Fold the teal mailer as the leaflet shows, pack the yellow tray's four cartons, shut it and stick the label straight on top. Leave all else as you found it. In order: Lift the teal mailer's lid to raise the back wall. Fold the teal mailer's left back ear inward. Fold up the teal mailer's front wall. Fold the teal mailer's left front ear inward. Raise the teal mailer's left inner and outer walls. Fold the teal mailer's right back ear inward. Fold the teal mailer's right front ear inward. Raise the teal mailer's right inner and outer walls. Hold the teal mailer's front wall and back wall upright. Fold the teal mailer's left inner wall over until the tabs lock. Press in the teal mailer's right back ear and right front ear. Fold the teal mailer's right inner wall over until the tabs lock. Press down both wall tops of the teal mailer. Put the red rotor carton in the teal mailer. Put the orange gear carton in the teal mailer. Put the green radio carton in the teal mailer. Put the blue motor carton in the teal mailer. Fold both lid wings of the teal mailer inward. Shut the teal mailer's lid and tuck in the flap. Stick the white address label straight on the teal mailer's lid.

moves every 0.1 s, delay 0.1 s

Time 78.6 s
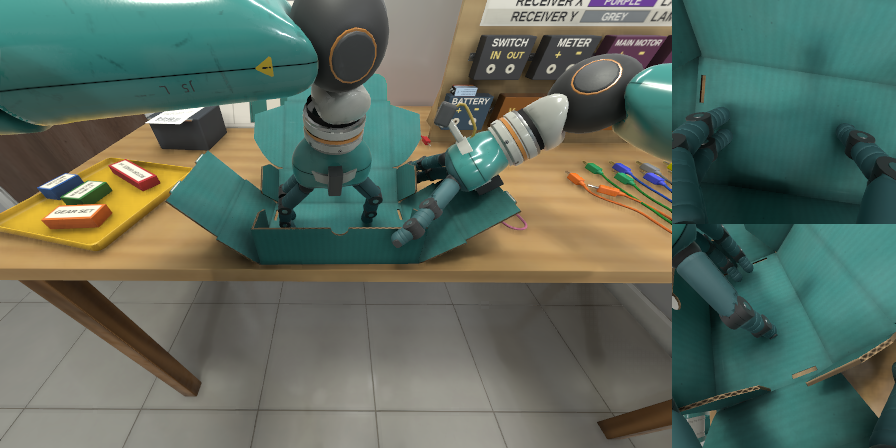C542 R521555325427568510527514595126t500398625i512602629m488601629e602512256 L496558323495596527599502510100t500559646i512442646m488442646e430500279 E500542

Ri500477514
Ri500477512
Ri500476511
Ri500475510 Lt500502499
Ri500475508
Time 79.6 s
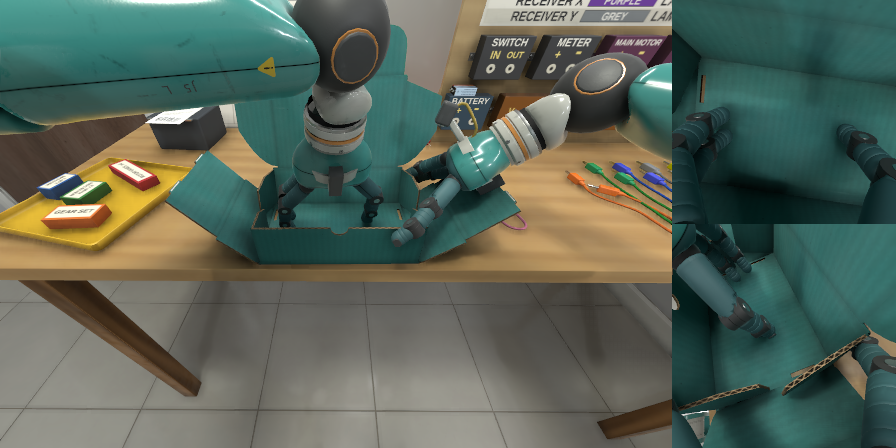C542 R521555325428568512528513595126t500398625i512555650m488601629e602512255 L496558323494596527599503511100t500559645i512442646m488442646e430500279 E500542

hold
hold
L499495498t500496501i500505500m500506501
L499478497498501500500t500488500i500512500m500513500
L497460500500501496500t500488500i500512500
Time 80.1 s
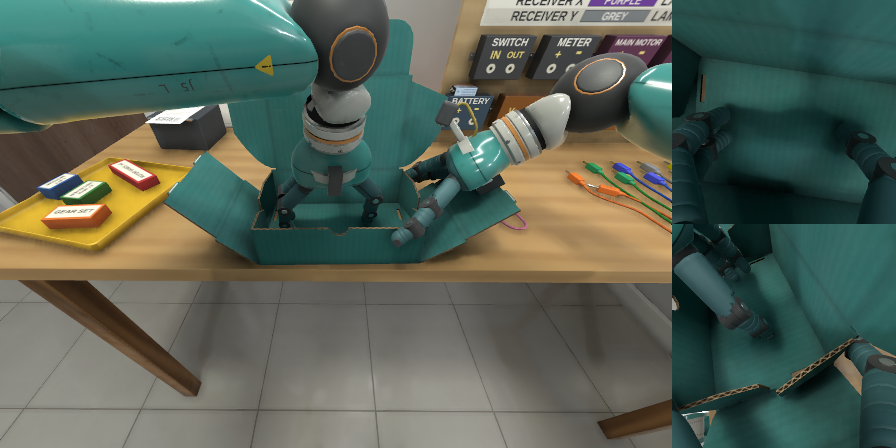C542 R521555325427568511528514595126t500398625i512552651m488601629e602512255 L495555321494597526599503510096t500558646i512444646m488445647e429498280 E500542

L493456498500501493500i500512500m500510499
L486458496499501489500t500495500i500512500m500512500
L479463496499501486500t500496500i500512500m500512500e460496490
L467472497499502484500t500494500i500512500m500512500e448503480
L458481497499502482500t500492500i500512500m500512500
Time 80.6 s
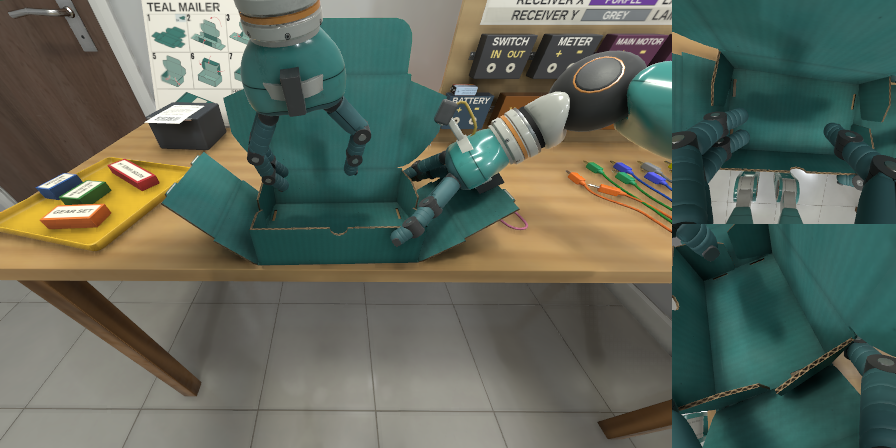C542 R521555325428568511527513595126t500398625i512552651m488601629e602512255 L488533319514596526598484508066t500546646i512462646m488463647e409494276 E500542

L453485496499502481500t500491500i500512500m500512500
L452485497499502481500t500489500i500512500m500512500
L453491498500502481500t500488500i500512500m500512500
L453499500500502481500t500488500i500507500m500505500
L451507502499503480500t500488500i500505500m500505500
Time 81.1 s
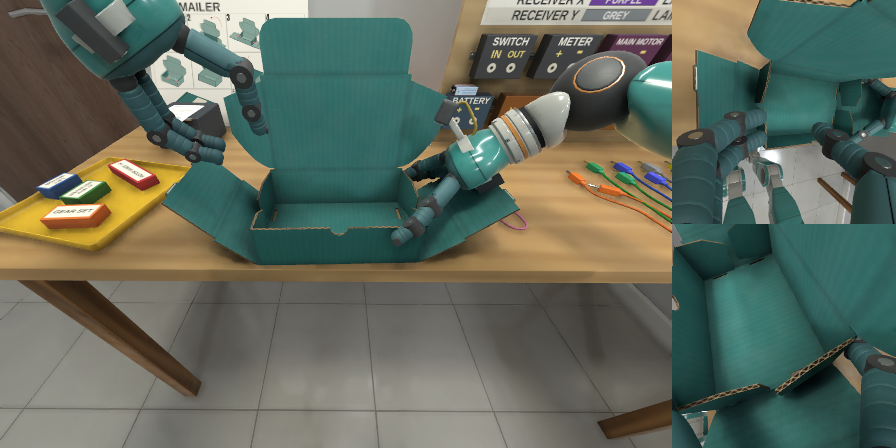C542 R521555325427568511527513595126t500398625i512552651m488601629e602512255 L464524318547585525587451504035t500531646i512479647m488480647e380495253 E500542

L452513504499503480500t500488500i500504500m500503500
L457520503500502481500t500488496i500511497m500511497e489519462
L465527502500501483500t500497500i500502500m500502500
L477538501500501486500t500493498i500505499m500505499
L489544501500502490500t500485494i500509496m500510496
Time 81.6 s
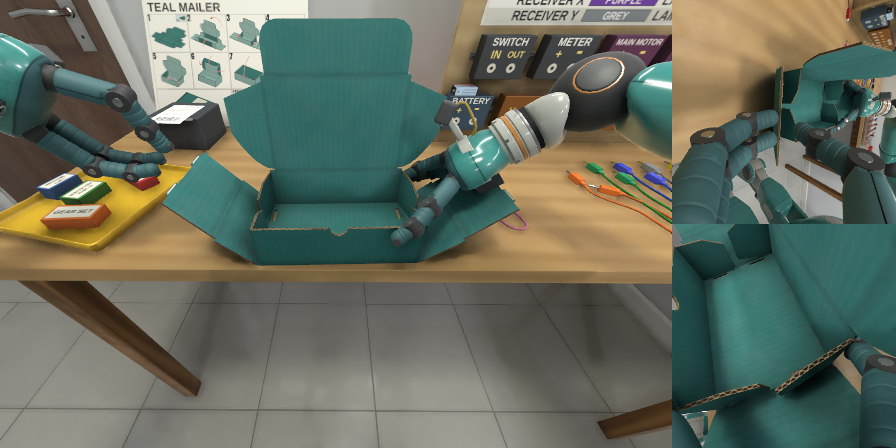C542 R521555325428568511527513595126t500398625i512552651m488601629e602512255 L441534319574564523565424501013t500517644i512487646m488487646e374505234 E500542

L496530500500501495500t500499500i500499500m500501500
L499511500t500505502i500495501m500495501
Li500492503m500492503
L501502500t500505502
hold
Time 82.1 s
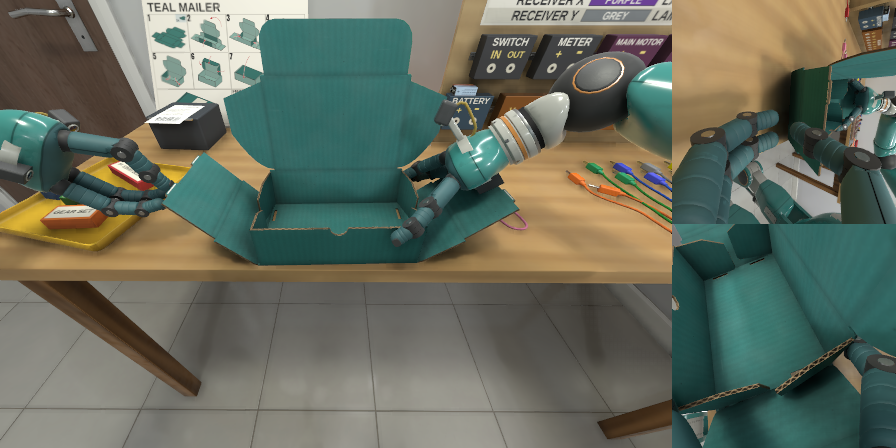C542 R521555325428568511527513595126t500398625i512552651m488601629e602512255 L439543318578559522560420500012t500516645i512486646m488486646e377509233 E500542

hold
L510505500t500509500i500491500m500491500
L520507500500499500500t500513500i500487500m500486500
L525500500i500488500
L526492501
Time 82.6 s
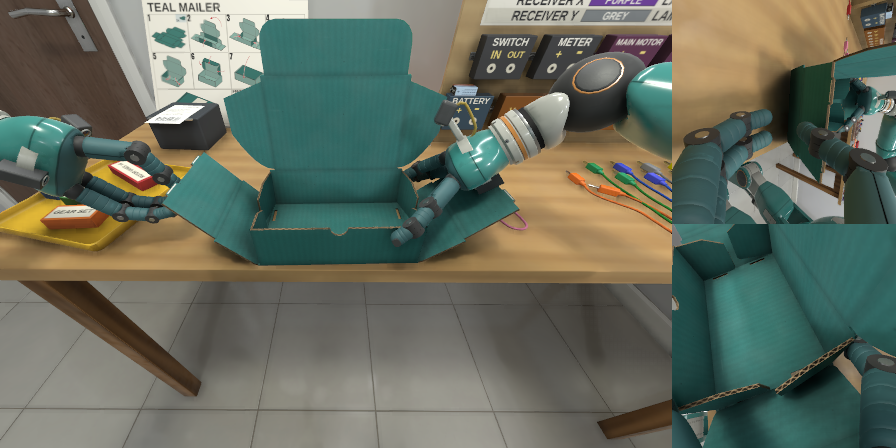C542 R521555325428568511527513595126t500398625i512552651m488601629e602512255 L445545318578559523560420501033t500526645i512476647m488476647e378511234 E500542

L527490501m500497500
L527493501
L528496501
L528498501499500501500
L524500500499500502500t500501501
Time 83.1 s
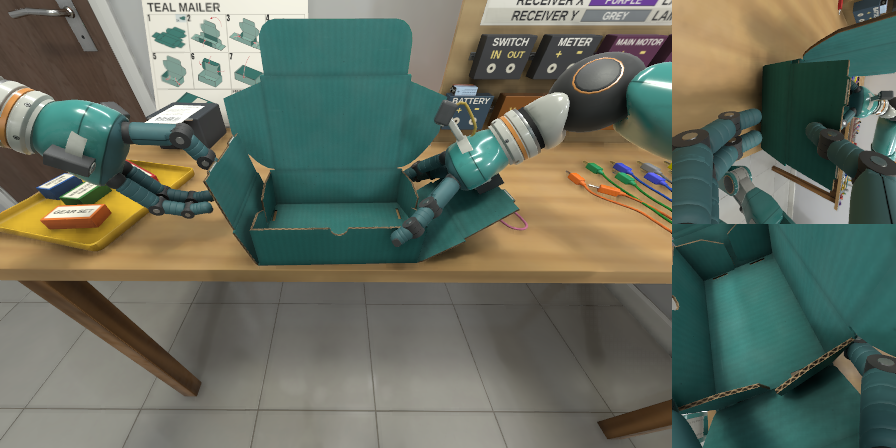C542 R521555325428568511527513595126t500398625i512552651m488601629e602512255 L458541319578559523560420501041t500530645i512471647m488471647e381511238 E500542

L517503501500500503500
L514505501500500503500t500501501
L514506501500500503500
R500506499501500499500 L515508501t500501500
R499503500497500500500 L515509501
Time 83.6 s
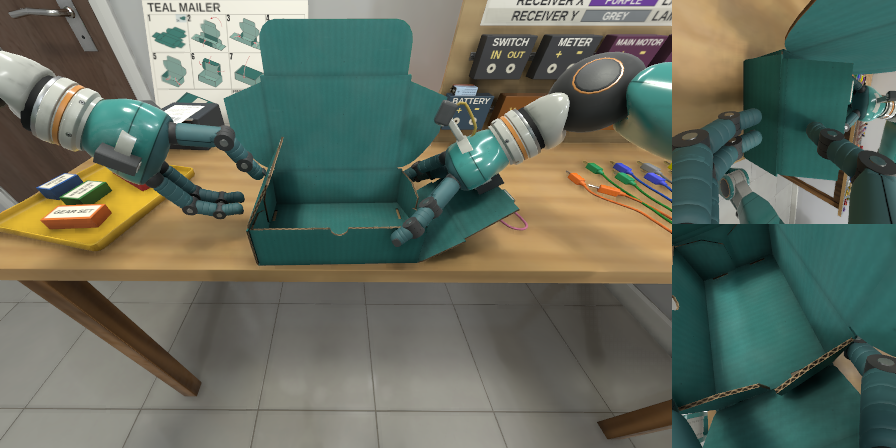C542 R521555325428568511527513595126t500398625i512552651m488601629e602512255 L468542319575562523564423501042t500530646i512471647m488471647e385512243 E500542

R498500500496499500500 L509507501
R497498499496499500500m500501500 L504505500500500502500
Rm500501500 L503505499500499508500
Rm500499500 L504505499501499515500
R499500499 L505505499501499519500e507491519
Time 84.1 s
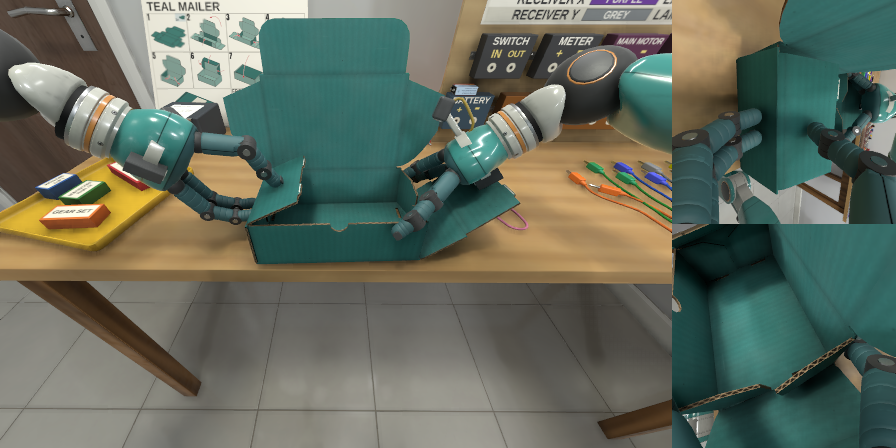C542 R521554325427568507526519595126t500398626i512553651m488603629e601511257 L473545319569568523570428501043t500531646i512471647m488471647e387511247 E500542

L506505499501498520500
L505507499502498519500
R499501499499500500500 L505508499503498519500
R499501499 L504509499503498520500
L504508500503498518500
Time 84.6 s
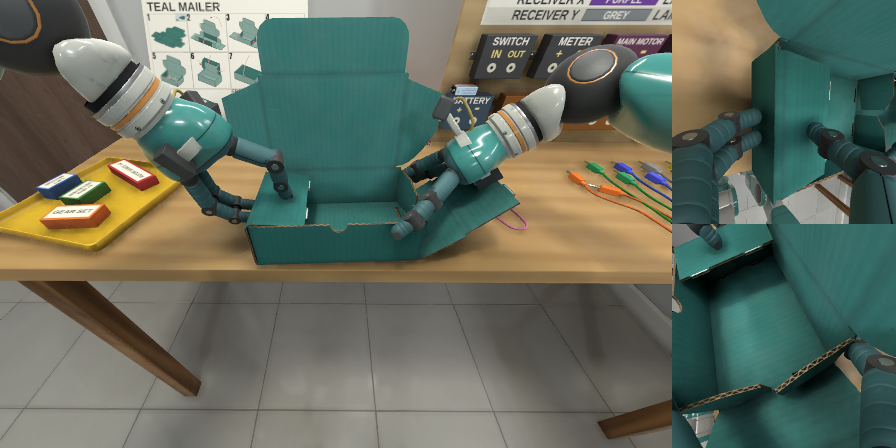C542 R521554325427568507526519595126t500398626i512553651m488598631e601511257 L475548318541586529590456502042t500530645i512471647m488471647e393507257 E500542

L503507500502499512500
hold
hold
hold
Ri500500497m500499500
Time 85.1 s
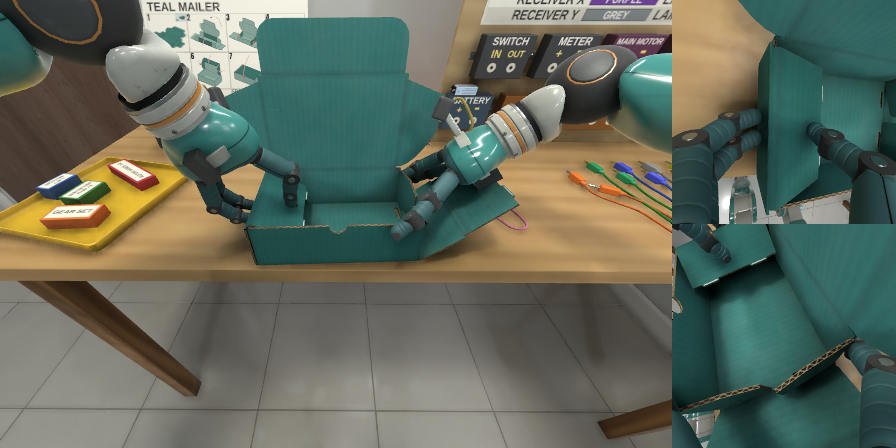C542 R521554325427568507526519595126t500398626i512553651m488598631e601511257 L475549319529590532595469502042t500530645i512471647m488471647e396507260 E500542

Ri500504496
Lt500502501
Ri500501498m500502499 L499502500t500501501
Ri500501498
Ri500501498
Ri500502498
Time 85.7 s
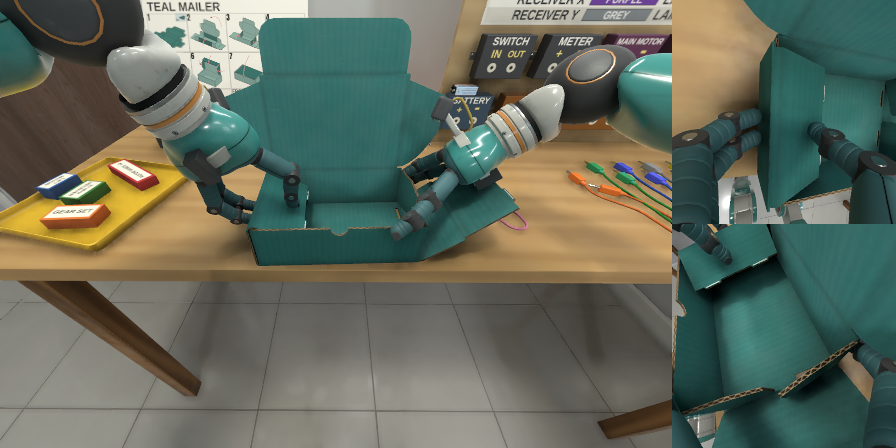C542 R520554325427568506526520595126t500399626i512557646m488598631e600511257 L475549319529590532595469502043t500531646i512471647m488471647e396507260 E500542

Ri500502498
Lt500499500
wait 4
R500502499 Lt500499499
R500503499
Lt500498499
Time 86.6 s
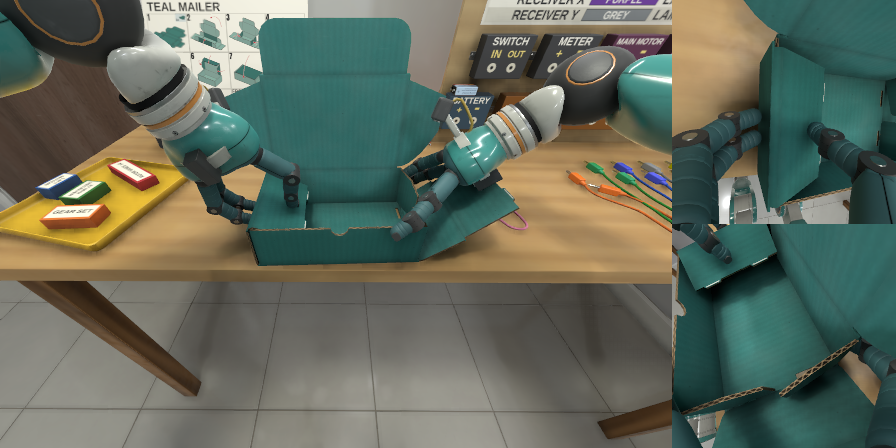C542 R521555325427568506526520594126t500399626i512559644m488598631e600511257 L475549319529590532595469502043t500531645i512471647m488471647e396507260 E500542

hold
Lt500498500
Lt500499500i500502500m500502500
L500504500500499506500t500501500i500505500m500505500
L500509500499499513500
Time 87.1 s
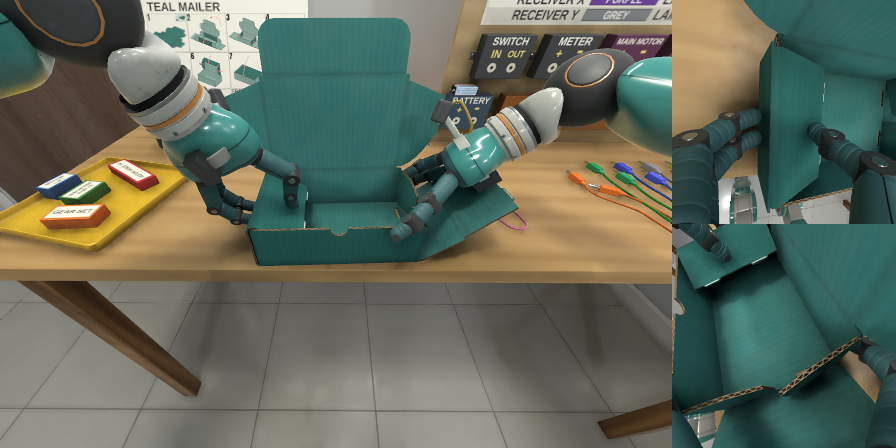C542 R521555325427568506526520594126t500399626i512559644m488598631e600511257 L475550318526591532596472503041t500531645i512472647m488472647e397507261 E500542

L501512501499499517500i500505500m500505500
L499514501500499517500i500505500m500505500
L498511500500500513500i500505500m500505500
L497507500500500507500t500501500i500505500m500505500
L496504500500500503500i500505500m500505500
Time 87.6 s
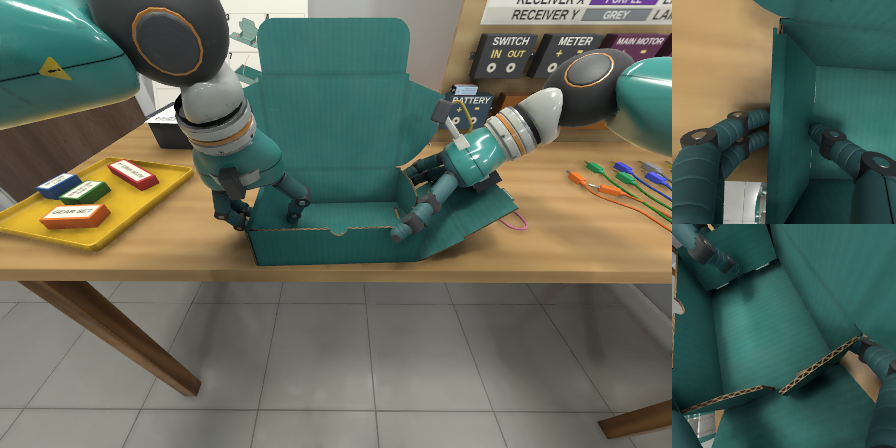C542 R520555325427568506526520594126t500399626i512559644m488598631e600511257 L474555319503595531600496504035t500532645i512480647m488479647e405505267 E500542

L496502500i500505500m500505500
L497501500500500499500i500505500m500505500
L497500500500500497500t500501501i500505500m500505500
L498500500500500497500i500505500m500505500
L499500500i500505500m500505500
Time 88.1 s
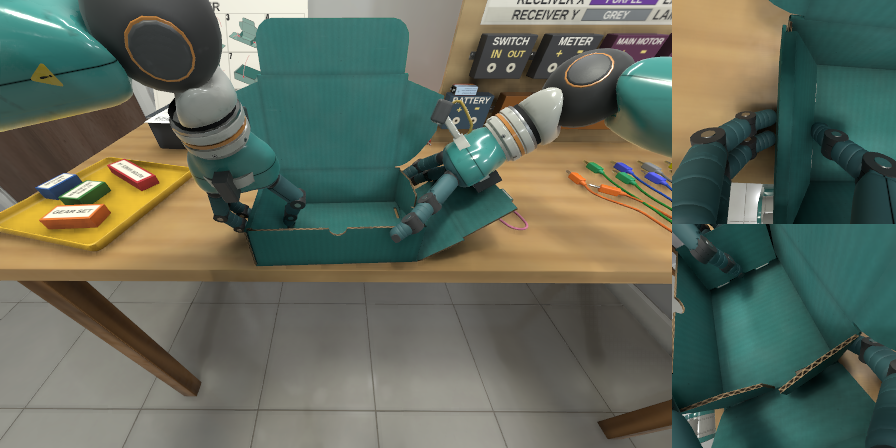C542 R520555325427568506526520594126t500399626i512559644m488598631e600511257 L472555319505595531600494504032t500535646i512486647m488486647e403505266 E500542

Lt500499500i500501500m500501500
Ri500500499 Lt500491498i500505498m500505498
Ri500501498 Lt500483496i500510496m500510496
Ri500501497 Lt500479494i500513494m500514494
R500500500 Lt500484495i500513494
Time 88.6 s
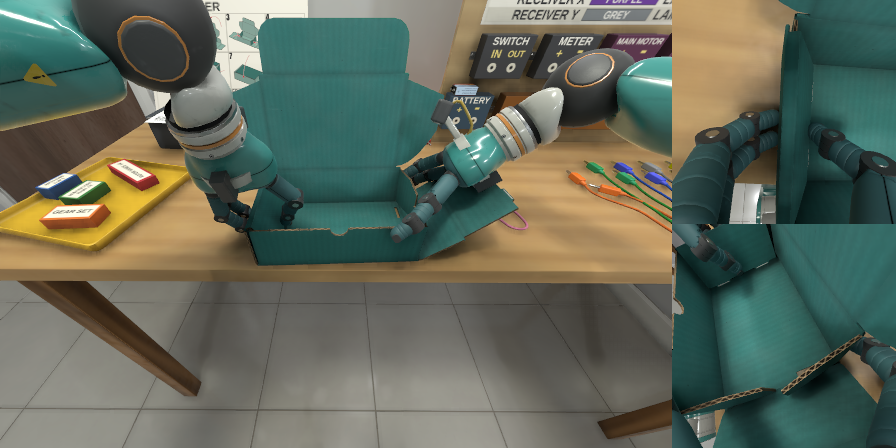C542 R521555325427568506526520594126t500399626i512561642m488598631e600511257 L472556318505595531600494504016t500525644i512492645m488492645e403505266 E500542

Ri500500498 L501499499t500487496i500513495m500513495
Ri500500498 Li500510497
Ri500499498 Lt500491498m500508498
Ri500498498 Lt500490498i500508498m500508498
Ri500496499 Lt500489497
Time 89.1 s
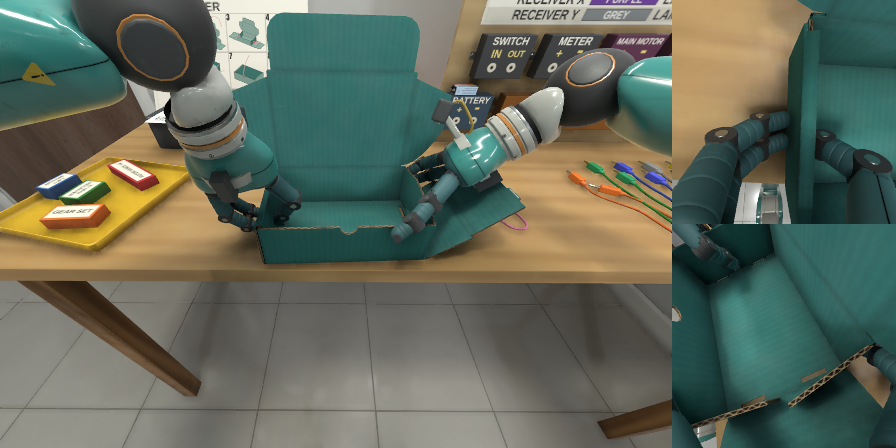C542 R521555325427568506526520594126t500399626i512562639m488598631e600511257 L472555318505595531600494504005t500520643i512498643m488498643e403505266 E500542

L501501500500500502500t500490497
L501502500499500508500i500507498m500507498
L502502500499500513500t500492498
L502501500500500516500m500506498
L502501499500500514500
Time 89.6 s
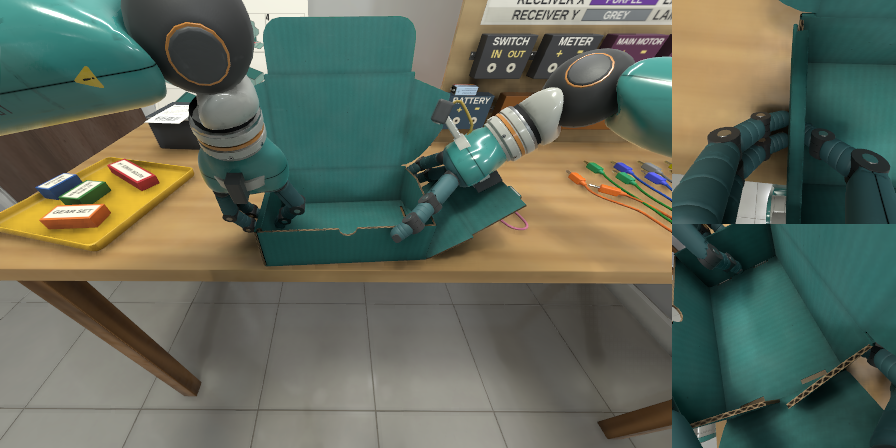C542 R521555325427568506526520594126t500399626i512561638m488598631e600511257 L473556318489595531599510504005t500520644i512498645m488499645e410504271 E500542

L500501499500500508500
L499502500499500503500t500493498e504496504
hold
Lt500494498
L500502500500500501500
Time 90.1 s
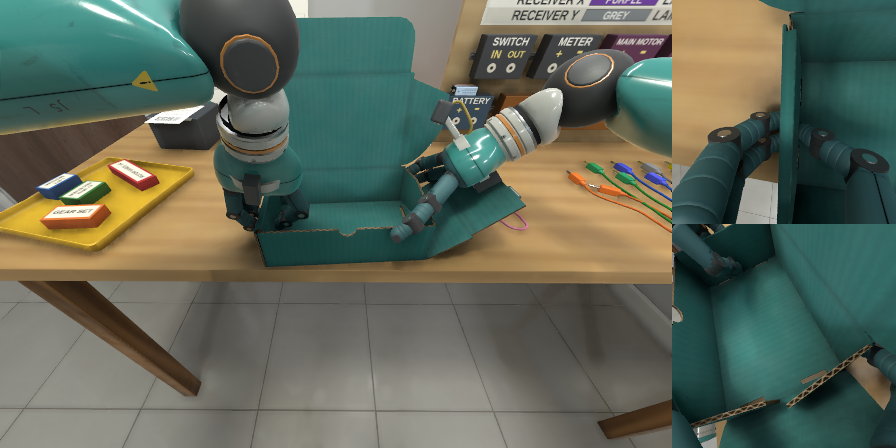C542 R521555325427568506526520594126t500399626i512561638m488598631e600511257 L473556318482594530598518504005t500520644i512497646m488499645e414502273 E500542

L500502500500500505500e506496505
L500503500500500507500m500505498e510493508
hold
hold
Ri500495503
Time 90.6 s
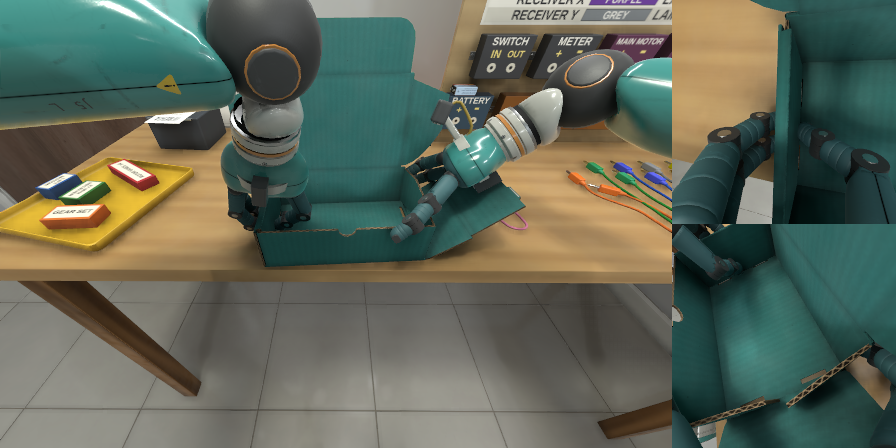C542 R521555325427568506526520594126t500399626i512561638m488598631e600511257 L473556318476592531597524504005t500520644i512497646m488499645e416500276 E500542

Ri500492506
Ri500492506
hold
Ri500495502
Rt500501501
Ri500496501
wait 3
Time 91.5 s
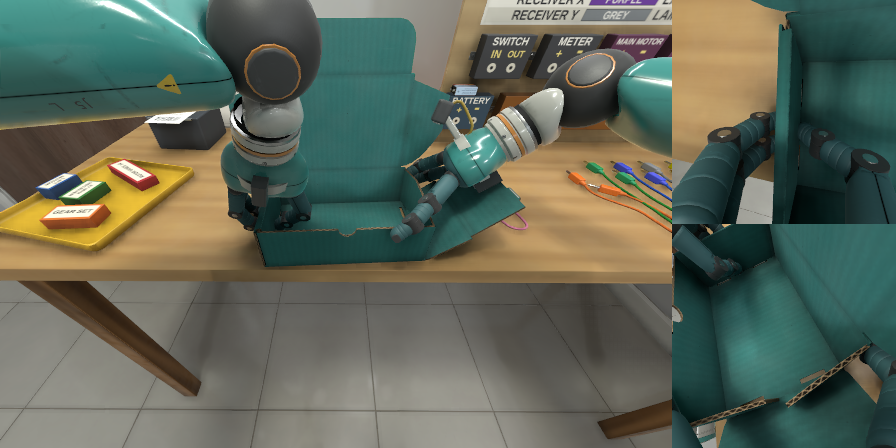C542 R521555325427568506527519594126t500399626i512559643m488598631e600511257 L473556318476592530597524504005t500520644i512497646m488499645e416500276 E500542

hold
Lt500495499i500510495
hold
hold
L500500500
hold
hold
R500499500
L500500500
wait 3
Lt500496499i500507497m500504498
Lt500499500i500502499m500501500
Lt500501500i500499500m500499500
Lt500502500i500498500m500498500
Lt500504500i500497500m500496500
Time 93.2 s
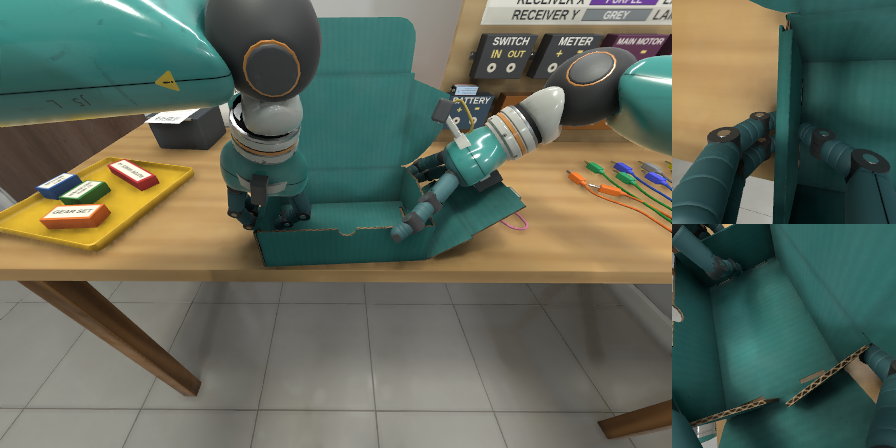C542 R521554325427568506526520594126t500399626i512559644m488598631e600511257 L473556318476592530597524504007t500521644i512496646m488498646e416500276 E500542

Lt500505500i500495500m500494500
Lt500507501i500484500m500485500
Lt500507501i500486500m500486500
Lt500507501i500490500
Lt500505501i500496500m500494501
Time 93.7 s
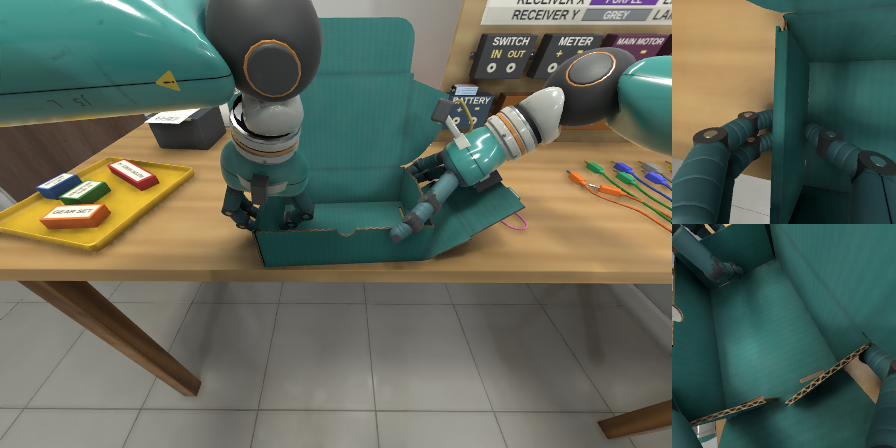C542 R520554325427568506526519594126t500399626i512559644m488598631e600511257 L473556318476592530597524504029t500530645i512482646m488484646e416500276 E500542

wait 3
Lt500500501
Lt500499501
Lt500498500
Lt500498500
hold
R500500500 Lt500498500
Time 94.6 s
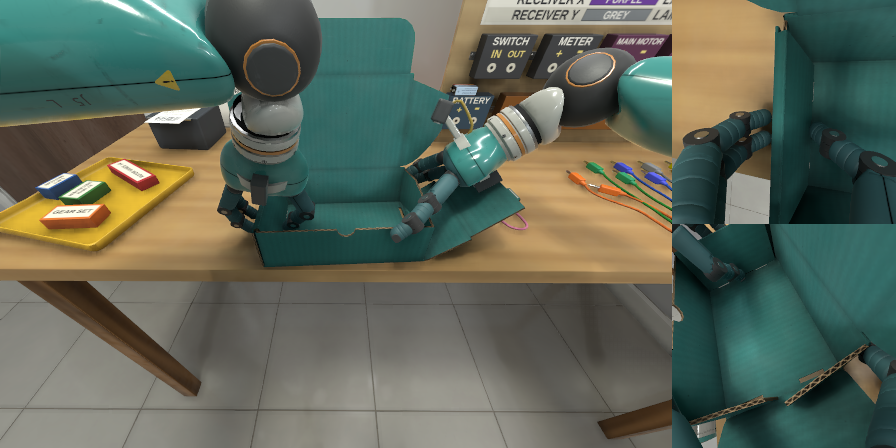C542 R520555325427568506526520594126t500399626i512558644m488598631e600511257 L473556318476592530597524504034t500532646i512480646m488480647e416500276 E500542

hold
Lt500498500
hold
Lt500498499
Lt500498499
Lt500498499
hold
Lt500498500
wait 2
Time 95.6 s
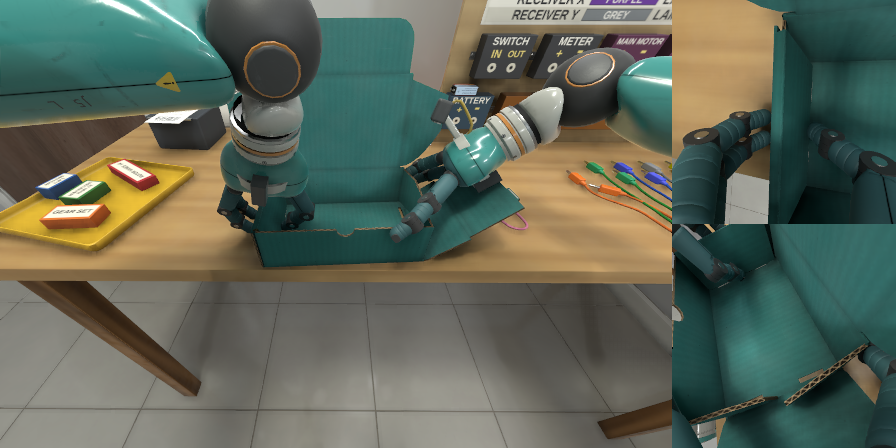C542 R520555325427568506527520594126t500399626i512558644m488598631e600511257 L473556318476592530597524504033t500530646i512480646m488480647e416500276 E500542

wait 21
L499501500500500498500
L497502500500500490500
L496502500500500482500
L495500500500500481500
L496496500501500482500
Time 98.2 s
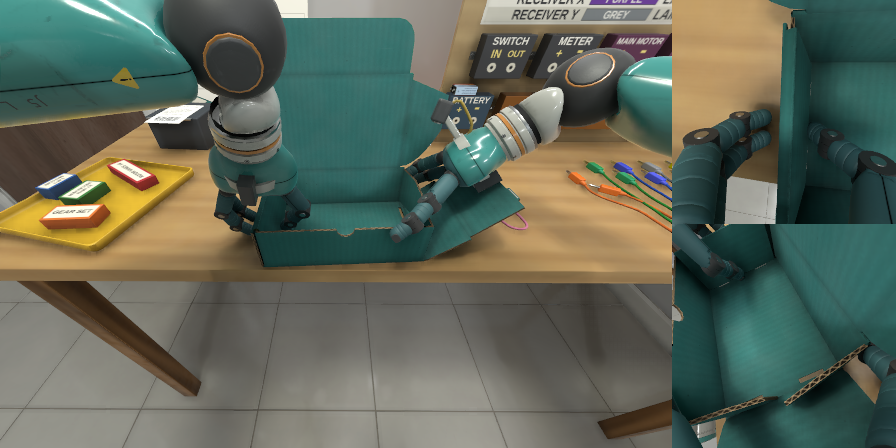C542 R520555325427568506526520594126t500398626i512558644m488598631e600511257 L472556318493595530600507504033t500530646i512480646m488480647e406502270 E500542

L498493500501500483500
L498491500501500485500
L498494500500500491500
hold
hold
